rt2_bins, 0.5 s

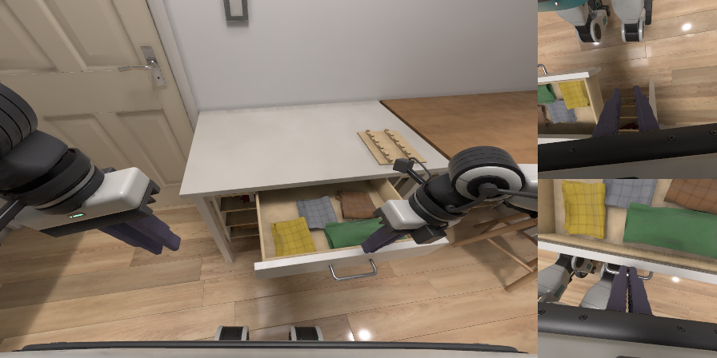R 318 -245 824, -1 19 -98, 13 -97 -19, 5. L 279 191 932, 2 -18 -98, -14 97 -18, 22. Base. Head 0 48. Camera 149 0 1257, 67 0 -74, 0 -100 0

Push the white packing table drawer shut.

0 80 128 103 140 142 129 240 128 128 128 128 128 128 210 128 128 128 128 128
